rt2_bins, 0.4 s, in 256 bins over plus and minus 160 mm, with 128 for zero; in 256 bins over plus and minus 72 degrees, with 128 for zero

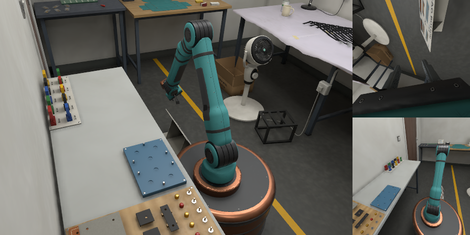R -319 -632 506, -61 -27 -75, 78 -36 -50, 56. Base. Camera 1007 482 1632, -61 -51 -60, -66 75 4

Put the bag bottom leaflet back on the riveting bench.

0 128 129 36 128 128 128 126 128 128 128
